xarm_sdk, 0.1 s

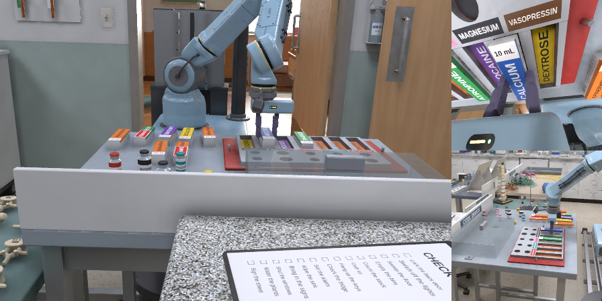R 423 231 905, 1 0 -100, 4 -100 0, 29. Base. Camera 1495 142 1189, -95 0 -30, -1 100 3
arm.set_servo_cartesian([422.9, 231.1, 905.3, 179.9, -0.4, 2.2])
arm.set_gripper_position(347)
base.move(0.0, 0.0, 0.0)

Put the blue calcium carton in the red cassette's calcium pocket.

arm.set_servo_cartesian([422.9, 231.1, 900.3, 179.9, -0.4, 2.2])
arm.set_gripper_position(332)
base.move(0.0, -0.2, 0.0)
